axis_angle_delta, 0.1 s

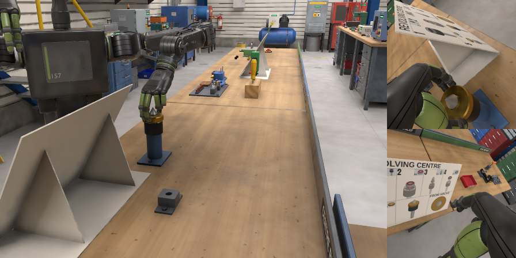R 456 -150 374, 0 0 -100, 100 0 0, 96, tips 15 -12 123, 24 105 124, 6 106 125, -10 40 66, -21 39 60. L 462 198 148, 0 0 -100, -66 75 0, 56, tips 16 -11 125, 24 -82 125, 6 -82 125, -11 -43 56, -22 -42 51. Base. Camera 1458 -117 466, -86 39 -33, 41 91 -1

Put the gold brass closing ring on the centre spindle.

right position: 0.0 0.0 0.0; rotation: 0.05 1.00 0.08 0.1; thumb: 0.0 0.0 0.0; index: 0.0 0.0 0.0; middle: -0.1 0.0 0.0; ring: 0.0 0.0 0.0; little: 0.0 0.0 0.0
left position: 0.0 0.0 -0.2; rotation: 0.02 -0.01 -1.00 20.8; gripper: 4.1; thumb: 0.1 -2.8 -0.5; index: -0.1 1.5 -0.2; middle: 0.1 1.3 -0.2; ring: 0.0 0.0 0.0; little: 0.0 0.0 0.0
base: 0.0 0.0 0.0
